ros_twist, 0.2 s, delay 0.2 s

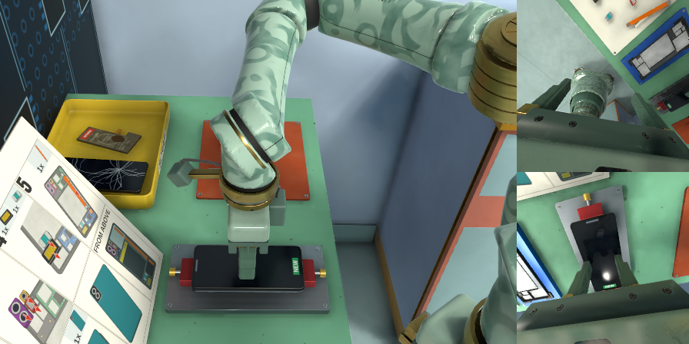R 386 -362 55, -1 -1 -100, -57 -82 1, 43. L 410 -36 179, 0 0 -100, 0 -100 0, 110. Base. Camera 648 -7 612, -45 -58 -67, -81 58 4

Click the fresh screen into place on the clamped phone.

right_twist: {linear: {x: 0.002, y: -0.001, z: -0.022}, angular: {x: 0.00, y: 0.00, z: 0.00}}
right_gripper: {position: 0.038}
left_twist: {linear: {x: 0.000, y: 0.000, z: 0.000}, angular: {x: 0.00, y: 0.00, z: 0.00}}
left_gripper: {position: 0.110}
cmd_vel: {linear: {x: 0.000, y: 0.000}, angular: {z: 0.00}}
